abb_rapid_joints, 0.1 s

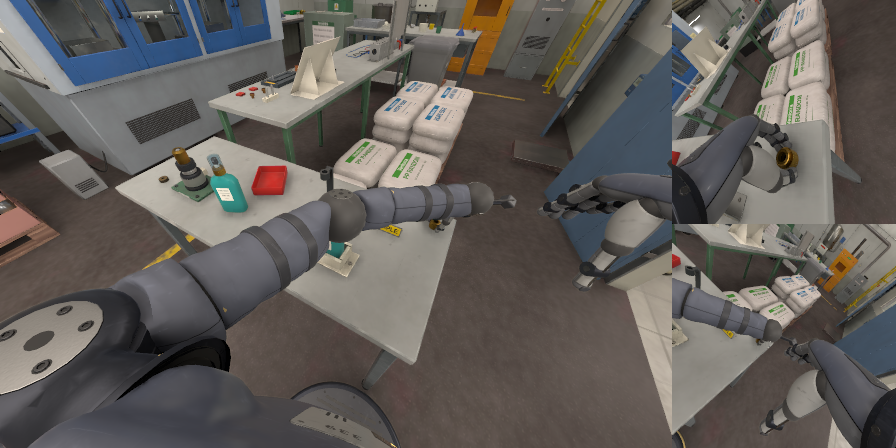R joints 86 56 -47 134 -99 100 -116, 415 -177 1157, 3 9 -100, 98 17 5, 96, tips 15 -12 123, 21 106 124, 4 106 125, -13 107 122, -28 104 102. L joints 76 -12 -87 41 39 -77 84, 682 -66 875, 0 0 -100, -91 -42 0, 28, tips 15 -25 125, 24 -67 126, 6 -67 126, -10 -40 67, -22 -39 60. Torso joints 686. Camera 122 32 1396, 61 27 -74, 40 -92 0
T_ROB_R: MoveAbsJ [86.4,56.2,-47.5,134.3,-99.1,99.5,-116.5], vmax, fine, tool0;
T_ROB_R: g_MoveTo 96.0;
T_ROB_R: Set_thumb [14.9,-12.1,123.1];
T_ROB_R: Set_index [21.1,105.7,124.2];
T_ROB_R: Set_middle [3.9,106.3,125.3];
T_ROB_R: Set_ring [-12.5,106.7,121.6];
T_ROB_R: Set_little [-28.2,104.4,102.2];
T_ROB_L: MoveAbsJ [75.9,-11.8,-86.9,40.7,39.1,-77.3,84.1], vmax, fine, tool0;
T_ROB_L: g_MoveTo 27.7;
T_ROB_L: Set_thumb [14.8,-24.6,124.6];
T_ROB_L: Set_index [24.0,-67.0,125.9];
T_ROB_L: Set_middle [6.0,-67.5,126.0];
T_ROB_L: Set_ring [-9.9,-40.2,66.5];
T_ROB_L: Set_little [-21.6,-38.8,60.2];
Set_torso [685.6];

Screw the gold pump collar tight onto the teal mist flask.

T_ROB_R: MoveAbsJ [86.3,56.2,-47.5,134.1,-99.1,99.5,-116.6], vmax, fine, tool0;
T_ROB_L: MoveAbsJ [75.8,-12.0,-87.0,40.4,39.2,-77.2,84.1], vmax, fine, tool0;
T_ROB_L: g_MoveTo 9.6;
T_ROB_L: Set_thumb [18.3,-57.5,111.6];
T_ROB_L: Set_index [21.4,-50.9,120.3];
T_ROB_L: Set_middle [6.0,-54.0,119.4];
T_ROB_L: Set_ring [-9.9,-40.2,63.5];
T_ROB_L: Set_little [-20.6,-38.8,57.2];
